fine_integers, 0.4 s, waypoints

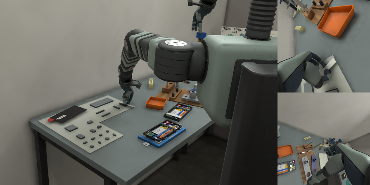R 562 12 402, 0 0 -100, 100 0 0, 81, tips 13 -10 103, 18 89 104, 3 90 105, -11 90 102. L 631 305 9, -22 23 -95, -86 41 30, 5, tips 15 -25 90, 16 -50 92, 6 -37 54, -8 -34 49. Base. Camera -673 388 618, 92 -10 -38, -9 -99 5
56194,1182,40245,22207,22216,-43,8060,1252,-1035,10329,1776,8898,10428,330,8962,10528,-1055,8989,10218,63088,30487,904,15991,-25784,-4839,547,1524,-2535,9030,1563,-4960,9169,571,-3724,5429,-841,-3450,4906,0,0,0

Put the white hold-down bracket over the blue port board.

56218,1188,40235,22215,22223,-45,8060,1251,-1032,10330,1776,8896,10428,329,8961,10529,-1056,8988,10219,62884,30439,2670,15990,-25786,-4837,0,1555,-2894,8841,1623,-4551,8964,573,-3694,5438,-839,-3418,4936,-7,-2,0
